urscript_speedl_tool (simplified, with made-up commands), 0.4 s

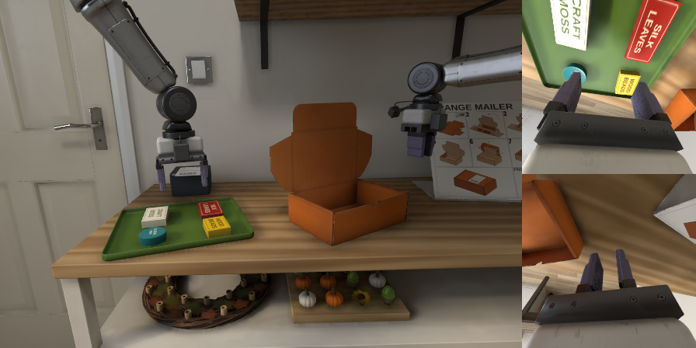R 396 134 716, -1 100 0, 88 1 48, 24. L -181 176 636, 1 100 0, 95 -1 30, 81. Base. Camera 288, -1 25 97, 100 3 0

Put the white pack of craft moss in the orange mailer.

right: speedl(in_tool([0.000, 0.000, 0.000, 0.00, 0.00, 0.00]), a=5)
right: rq_move(190)
left: speedl(in_tool([0.126, -0.150, 0.009, -0.01, 0.00, 0.13]), a=5)
left: rq_move(36)
set_base([0.000, 0.000, 0.000])
